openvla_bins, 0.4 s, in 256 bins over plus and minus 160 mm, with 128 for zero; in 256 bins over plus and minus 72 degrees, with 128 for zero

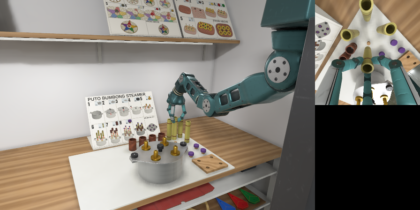R 96 80 1164, -3 96 29, 60 25 -76, 23, tips 0 -20 151, 17 10 151, -17 10 151. Base. Camera 573, 2 -96 -28

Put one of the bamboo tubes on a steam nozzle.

91 113 63 129 112 123 15 128 128 128 128 128 128 128 128 128 128 128 128
